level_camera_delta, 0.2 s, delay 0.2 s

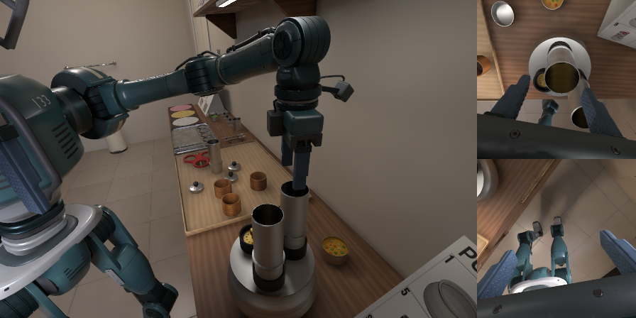R -221 120 108, 0 100 0, -31 0 -95, 110. L 83 223 350, -1 100 1, 7 1 -100, 68. Base. Camera 1364, -4 48 88, 100 8 0

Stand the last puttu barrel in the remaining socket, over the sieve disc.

R500500500 L466496583500500500504 B500500500
